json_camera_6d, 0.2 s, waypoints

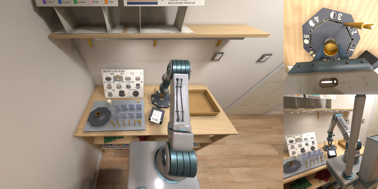R 217 9 975, 1 66 75, 30 72 -63, 45. Base. Head -1 49. Camera 811, 0 -66 -75
{"arm": {"position": [0.217, 0.009, 0.975], "rotation": [0.955, -0.230, 0.189, 0.298, 0.715, -0.632], "gripper": 0.045}, "base": [0.000, 0.000, 0.000], "head": [-0.010, 0.850]}

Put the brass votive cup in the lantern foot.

{"arm": {"position": [0.216, 0.015, 0.980], "rotation": [0.955, -0.230, 0.188, 0.297, 0.717, -0.631], "gripper": 0.035}, "base": [0.000, 0.000, 0.001], "head": [-0.010, 0.849]}
